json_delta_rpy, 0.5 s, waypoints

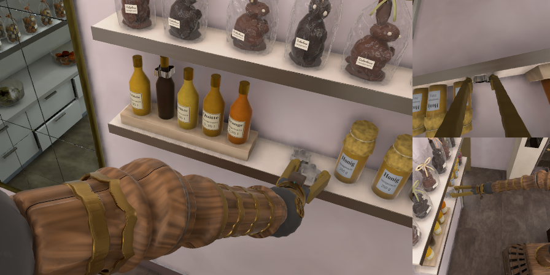R 870 -466 26, 85 -27 -44, 31 95 1, 58. Camera 151 -324 701, 75 15 -64, 23 -97 4

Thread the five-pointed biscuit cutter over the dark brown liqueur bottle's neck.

{"arm": {"position": {"x": 0.7, "y": -0.6, "z": 1.2}, "grip": 0.24}}
